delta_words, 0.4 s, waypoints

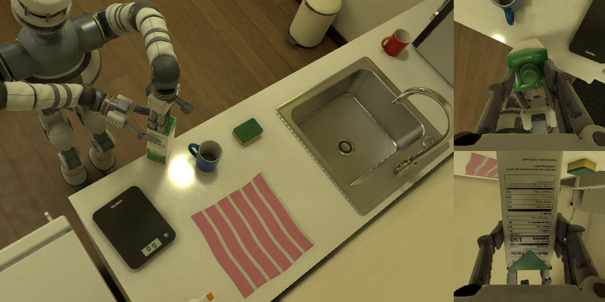R -14 1114 593, 94 17 -31, 32 0 95, 65. L -1 1040 589, 0 100 0, -47 0 -88, 44. Camera 1284, 16 89 43, 98 -18 0

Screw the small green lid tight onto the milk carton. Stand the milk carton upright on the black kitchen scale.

R up 2 away 1 tipaway 0 close 6 L right 7 up 18 away 6 tipnear 1 tipright 1
